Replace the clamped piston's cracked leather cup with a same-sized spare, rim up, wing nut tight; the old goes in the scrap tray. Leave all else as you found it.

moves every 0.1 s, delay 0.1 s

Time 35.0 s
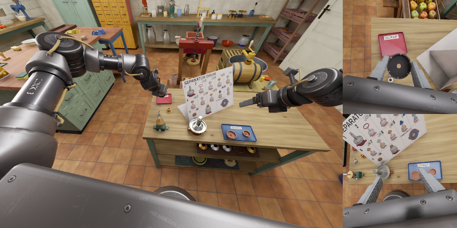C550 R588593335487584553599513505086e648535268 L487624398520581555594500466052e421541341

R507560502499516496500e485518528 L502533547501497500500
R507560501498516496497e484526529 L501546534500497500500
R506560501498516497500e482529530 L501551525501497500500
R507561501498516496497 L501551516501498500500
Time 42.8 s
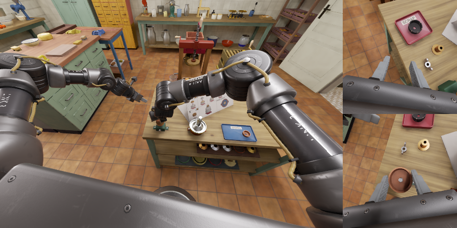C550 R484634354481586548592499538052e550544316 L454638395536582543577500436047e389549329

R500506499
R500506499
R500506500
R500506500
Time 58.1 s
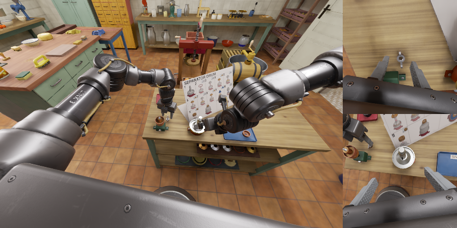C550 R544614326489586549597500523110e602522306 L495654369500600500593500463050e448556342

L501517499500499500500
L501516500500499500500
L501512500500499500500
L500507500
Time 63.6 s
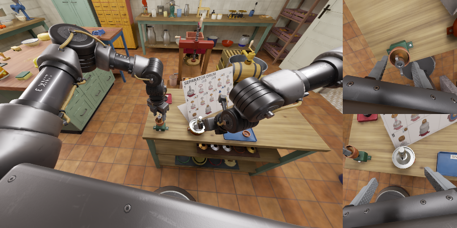C550 R544614326489586549597500523110e602522306 L485634352500600500580500440056e431536341

L493489502500499500500
L487490496500494500500
L479495489500488500500
L474499490500484500500
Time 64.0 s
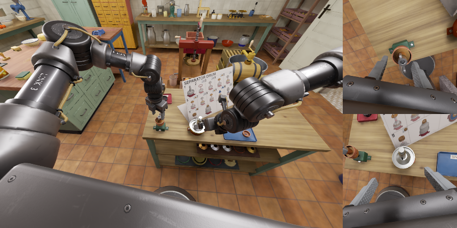C550 R544614326489586549597500523110e602522306 L482631352500600500582500442056e428534341

L473500497500483500500
L476501507500482500500
L481501513500482500500
L490500519500482500500
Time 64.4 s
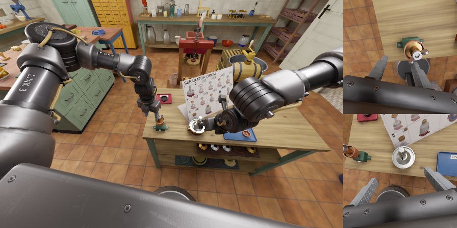C550 R544614326489586549597500523110e602522306 L473631350500600500592500462056e419535339

L499500520500483500500
L510500517500483500500
L519501512500483500500
L525500503500483500500
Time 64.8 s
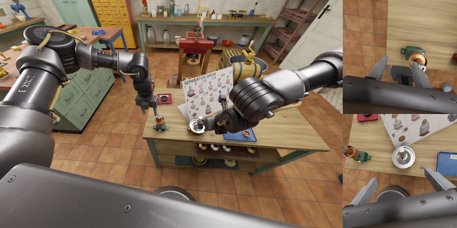C550 R544614326489586549597500523110e602522306 L471631357501600500599499484056e419536340

L526500494500483500500e524501504
L523500484500482500500
L517500476500483500500
L508500471500483500500
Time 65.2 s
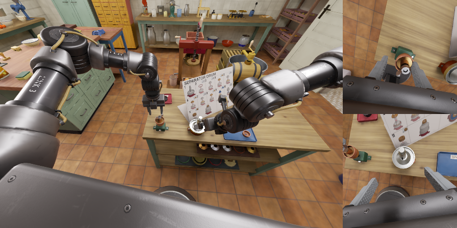C550 R544614326489586549597500523110e602523306 L480631356500600500600500507056e426537341

L500500470500483500500
L491500473500483500500e490496498
L483500478500483500500e486490496
L478500487500483500500e482490495
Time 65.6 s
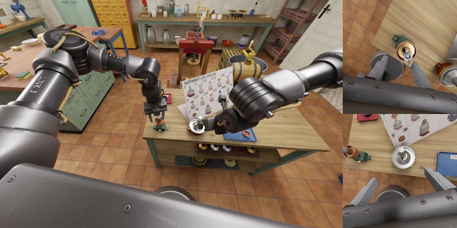C550 R544614326489586549597500523110e602523306 L482631347500600500596500526056e426538341

L476500495499482500500
L479500506499482500500
L484500514499482500500
L494501519500483500500
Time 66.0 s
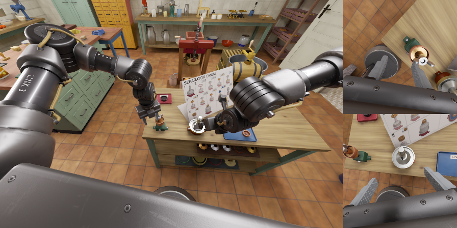C550 R544614326489586549597500523110e602522306 L473631343500600500586500550056e418535339

L504500521500483500500
L515500518500483500500
L523500514500483500500
L528500505500483500500
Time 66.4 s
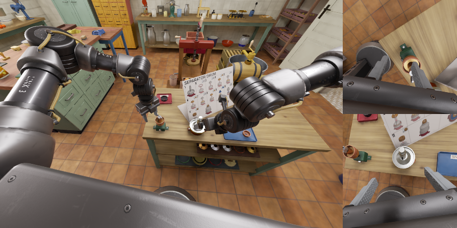C550 R544614326489586549597500523110e602522306 L474631350501600499573500568056e419537340

L529500496500483500500
L527500486501483500500
L523500480501482500500e520499502
L514500474500483500500e511495501
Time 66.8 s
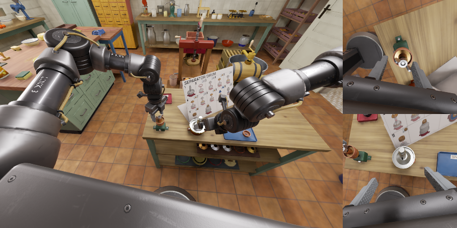C550 R544614326489587549597500523110e602522306 L484631350500600500555500583056e428538341

L504499473500483500500e506489499
L493500475500483500500e495493499
L486500480500483500500e487497499
L481500489499483500500e479502499
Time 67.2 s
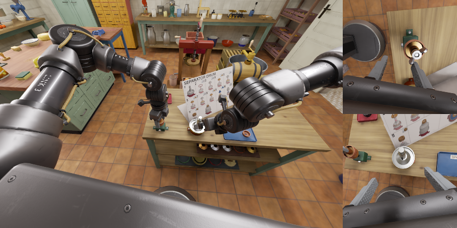C550 R544614326489586549597500523110e602522306 L486631340500600501535500594056e431536341

L480500499499483500500e478503498
L482501510499482500500e480502498
L487501517500482500500e487501498
L496500523500483500500
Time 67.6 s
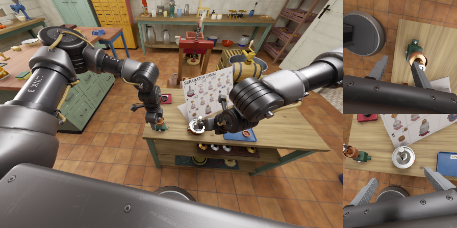C550 R544614326489586549597500523110e602523306 L479632339500600500513500599056e424537341

L505500525500483500500
L515500523500483500500
L521500519500483500500
L518500511501489500500
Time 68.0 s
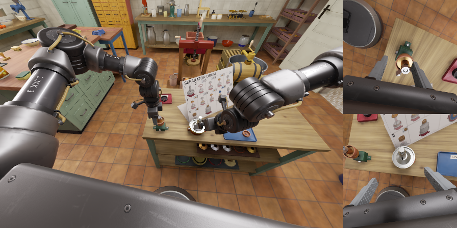C550 R544614326489586549597500523110e602522306 L480632347501600499490501600056e425538341

hold
hold
L500500499500500500500
L499500500
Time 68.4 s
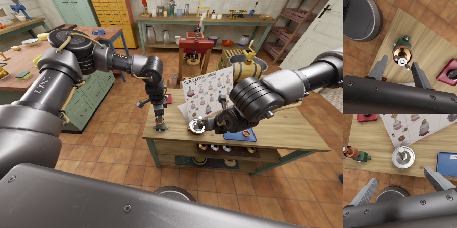C550 R544614326489586549597500523110e602522306 L485632350500600500480500598056e429539341

hold
hold
L512500498500493500500
L522500496500486500500
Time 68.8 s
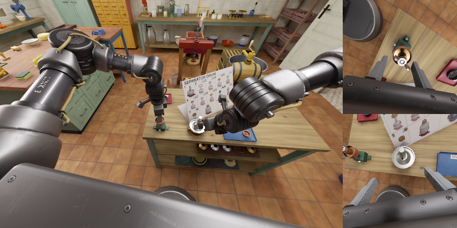C550 R544614326489586549597500523110e602522306 L485632350500600500480500598056e429539341

L527500490500482500500e527497501
L523500485500482500500e525490499
L515500479500482500500
L506499477500481500500
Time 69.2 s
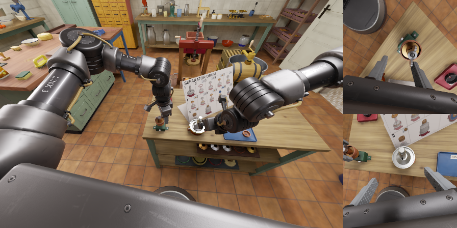C550 R544614326489587549597500523110e602522306 L492632348500600500464500593056e438538342

L495500479500481500500
L486500484500481500500
L477500487500481500500
L471500490500481500500
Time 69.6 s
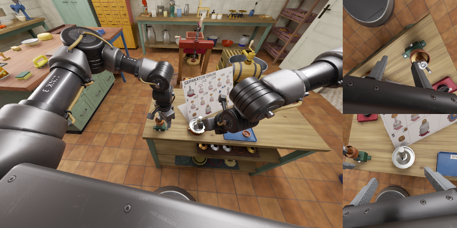C550 R544614326489586549597500523110e602522306 L492632340500600500439500580056e437538342

L472503506500482500500
L478505525500482500500
L493507538499481500500
L505508538500482500500e506506502
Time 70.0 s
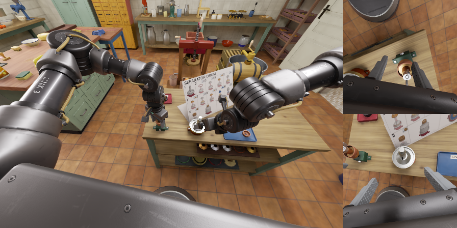C550 R544614326489586549597500523110e602522306 L483633342500600500422500562056e427540342

L509505526500488500500e510504502
Le506501501
hold
L500500499501500500460
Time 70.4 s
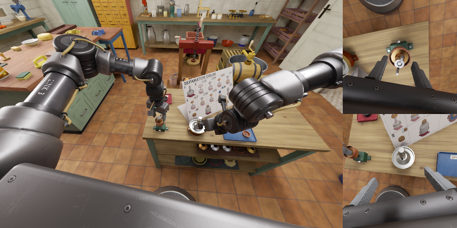C550 R544615326489586549597500523110e602523306 L484635352500600499412500548056e429542342

L500500500500500500460
L500500500500500500460
L500500500500500500460
L500500500500500500465
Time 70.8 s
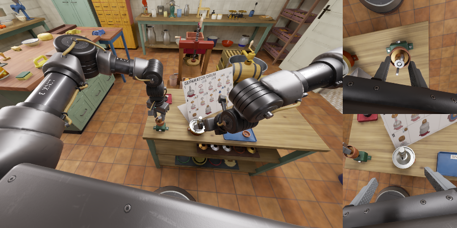C550 R544615326489586549597500522110e602523306 L484635352500600500412500548035e430542342

L499500500
hold
hold
hold
hold
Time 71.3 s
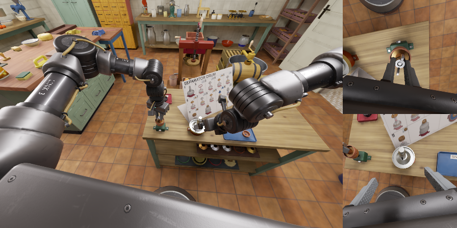C550 R544615326489586549597500523110e602523306 L484635352500600500412500548020e429542342

L499500500500514500500
L499500500500528500500
L499500500500538500500e503491499
L499500500500539500500
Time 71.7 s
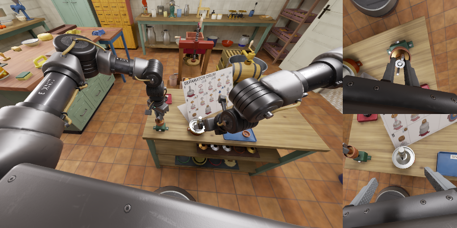C550 R544615326489586549597500523110e602523306 L484635352500600500425500566020e429542342

L499500500500540500500
L499500500500539500500
L499500500500539500500
L499500500500539500500e503492499
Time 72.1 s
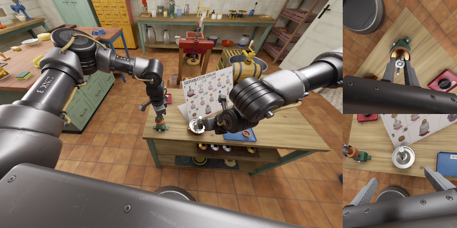C550 R544614326489586549597500523110e602523306 L484635352500600500466500594020e430539342

L499500500500539500500
L499500500500539500500
L499500501500539500500
L499500501500540500500e504492499
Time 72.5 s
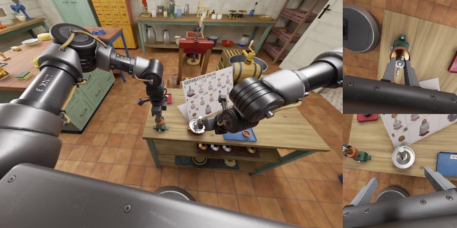C550 R544614326489586549597500523110e602523306 L484635352500600500516500599020e432536341

L499500501500539500500
L499500501500539500500
L499500501500538500500
L499500501500539500500e504491498
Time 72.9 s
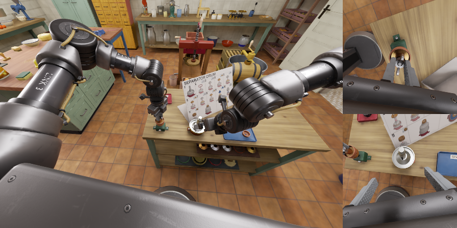C550 R544614326489586549597500523110e602523306 L484635352500600500562500578020e433534341

L499500501500539500500
L499500501500539500500
L499500501500539500500
L499500501500539500500
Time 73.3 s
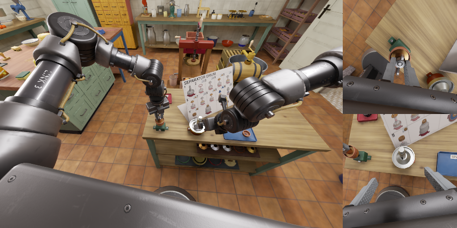C550 R544614326489586549597500523110e602522306 L484635352500600500589500545020e434531341

L500500501501540500500e501499500
L500501500501539500500
L500501499500531500500
L500501499500522500500
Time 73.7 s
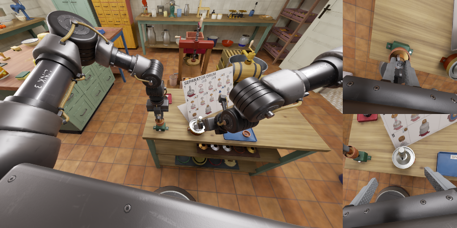C550 R544614326489586549597500523110e602522306 L484635352500600500600500491020e435530340

L500500499500516500500
L499501499500515500500
L499501499500515500500
L499501499500515500500
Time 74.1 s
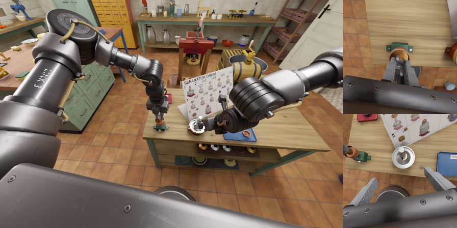C550 R544614326489586549597500523110e602522306 L484635352500600500597500474019e435529340

L499501499500515500500
L499501499499515500500e498504501
L499501499499515500500e497506501
L499501499500515500500
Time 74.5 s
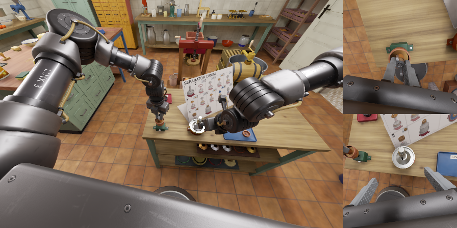C550 R544614326489586549597500523110e602523306 L484635352500600500590500457020e435529340

L499501500500515500500
L499501500500515500500
L499501500500516501500
L499501500500516501500
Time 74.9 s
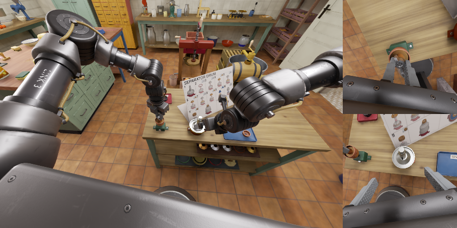C550 R544614326489586549597500523110e602522306 L484635352501600500582500443020e435529340

L499501500500516500500
L499501500500516500500
L499501500500516500500
L499501500500516500500
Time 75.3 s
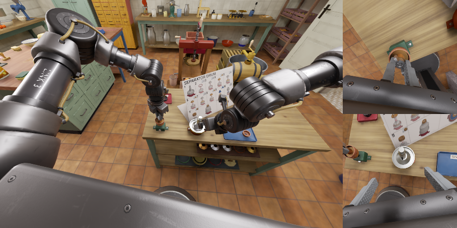C550 R544614326489586549597500523110e602522306 L484635352500600500571500430020e435529340

L499501500500516501500e500502501
L500500500500496500500e500500500
hold
hold
